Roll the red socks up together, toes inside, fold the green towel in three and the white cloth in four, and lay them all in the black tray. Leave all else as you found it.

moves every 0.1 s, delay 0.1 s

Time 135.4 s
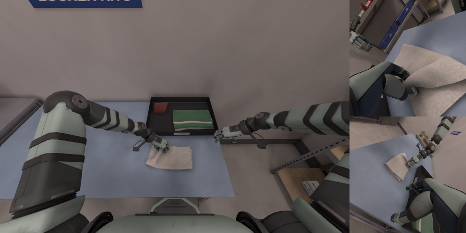C550 R569636319500600500402500519066t512500604i518579606m503579605r490579602e602533274 L487663320504600499403504523041t512488607i518435608m503435607r489435605e432558304 E500550

L496502499t501522494i500476494m500476496r501481497
L496502499t500515495i500485495m500484496r500491498
L496501499t500510496m500489497r500497499
L496500500t500505498i500502501m500494499
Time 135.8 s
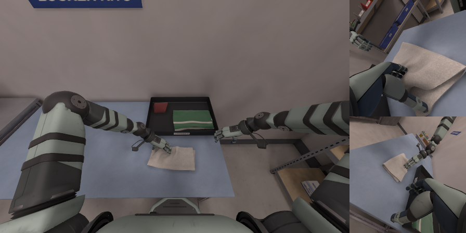C550 R569636319500600500402500519066t512500604i518579606m503579605r490579602e601533273 L486664320504600499403504523081t513514602i518406602m503407603r490411602e432558304 E500550

L496500500t500498501i500507503m500499500
L496500500t500493503i500508503m500502501r500501500
L496501500t500492503m500504502
L496501500i500504501m500505502
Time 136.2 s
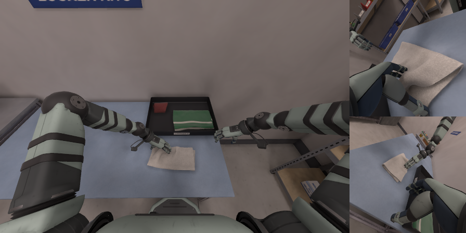C550 R569636319500600500402500519066t512500604i518579606m503579605r490579602e601533274 L484664320504600499403504523081t513513602i517411604m503405603r490412602e431558303 E500550

L496501499i500503501m500506502
L495502500t500497501m500506501
L495502500m500506501
L495501500m500506501
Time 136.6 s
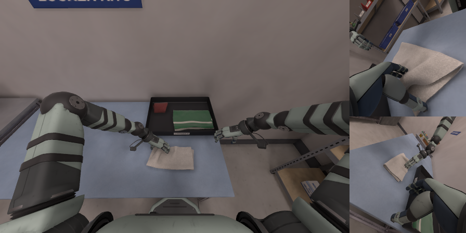C550 R569636319500600500402500519066t512500604i518579606m503579605r490579602e601533274 L483664321505600499403505524081t513508604i517412605m503409605r490412602e430559303 E500550

L495501500m500506501
L495502500
L495502500i501502501m500505501
L495501500t500501500
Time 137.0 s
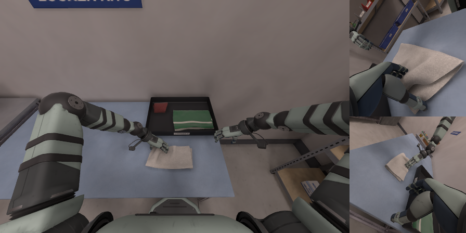C550 R569636319500600500402500519066t512500604i518579606m503579605r490579602e601533274 L482664321505600499403505524081t513508604i517413605m503412605r490412602e429559303 E500550

L495501500
L495502500
L495502500
L495502500i500501500
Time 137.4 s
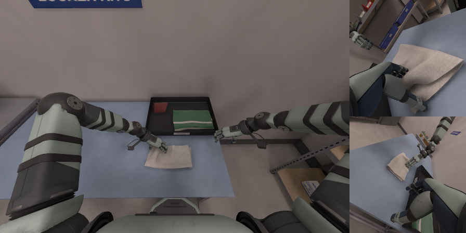C550 R569636319500600500402500519066t512500604i518579606m503579605r490579602e601533274 L480664321505600499403505524081t513509604i518413605m503413605r490412602e429559303 E500550

hold
L497502499501500501500
L498502499
Li499498500
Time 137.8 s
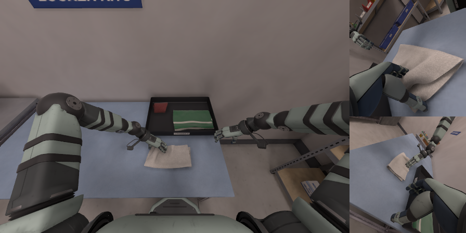C550 R569636319500600500402500519066t512500604i518579606m503579605r490579602e601533274 L480664321505600499403505524081t513509604i518415606m503413605r490412602e428558303 E500550

L499498499500500500500t500497501i499500500m500504500r500503500
L499494499500500501500t500496501i500502500m500505500r500505500
L498488500t500495501i500504500m500505500r500505500
L498482499500500500500t500495500i500504500m500505500r500505500
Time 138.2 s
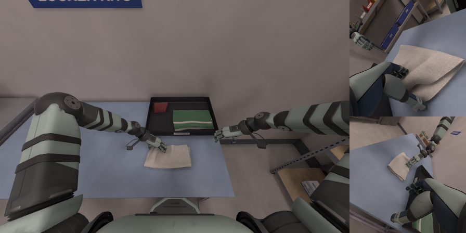C550 R569636319500600500402500519066t512500604i518579606m503579605r490579602e602533273 L480663321505600499403505524077t513506605i517416606m503417605r490416602e428556302 E500550

L495477499499500496500t500496500i500504500m500504500r500504500
L490476501497500490500t500497500i500503500
L485478502496500487500t500497500r500505500
L483482503497500487500t500501500i500499500r500501500
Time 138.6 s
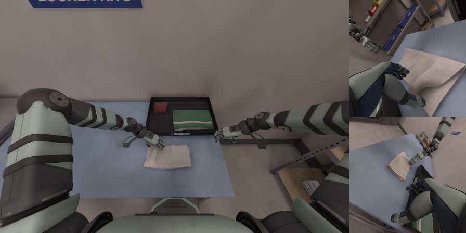C550 R569636319500600500402500519066t512500604i518579606m503579605r490579602e601533274 L477654322514599496404514523068t513501605i517421606m503421605r490420602e420554298 E500550

L487487502498500490500t500501500i500499500
L494493500499500494500t500495500i500503500m500502500
Lt500488501i500507501m500504500
Lt500485501i500508501m500505500
